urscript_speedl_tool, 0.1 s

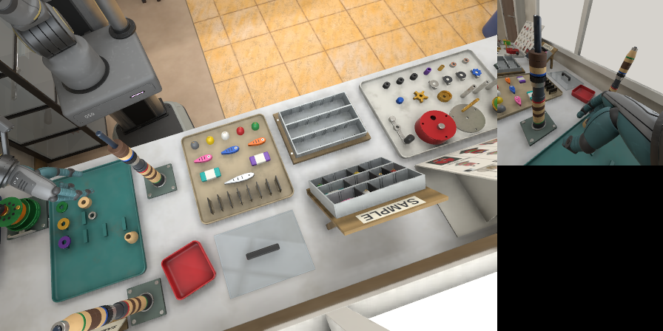R -390 512 163, 38 87 33, 66 -1 -75, 24, tips 13 14 104, 13 65 106, 5 36 62. Base. Camera 1419, -5 93 35, 100 6 0

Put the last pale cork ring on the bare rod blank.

speedl(in_tool([-0.209, -0.068, 0.064, -0.13, 0.01, 0.19]), a=5)
rq_move(177)
set_thumb([0.000, 0.000, 0.000])
set_index([0.000, 0.000, 0.000])
set_middle([0.000, 0.000, 0.000])
set_base([0.000, 0.000, 0.00])
